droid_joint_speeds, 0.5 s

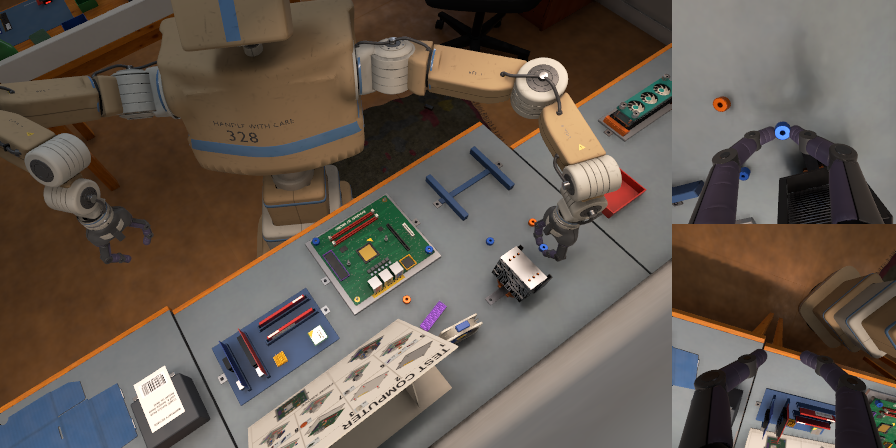R joints 139 51 -123 128 -77 26 27, 309 -328 993, 0 0 -100, -71 70 0, 38, tips 0 -28 146, 0 27 147. L joints 105 71 -121 64 -76 12 -81, 337 620 848, 0 0 -100, 97 25 0, 13, tips 0 13 145, 0 -16 146. Torso joints 468. Base. Camera 762 171 1866, -47 -4 -88, 6 99 -8

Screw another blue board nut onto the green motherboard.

[0.00, 0.00, 0.00, -0.01, 0.00, 0.00, -0.01, 0.70, 0.000, 0.000, 0.000, 0.000, 0.000, 0.000, 0.21, 0.45, 0.19, 1.12, -0.30, -0.33, 0.91, 1.00, 0.000, 0.000, 0.000, 0.000, 0.000, 0.000, 0.000, 0.000, 0.000, 0.000]
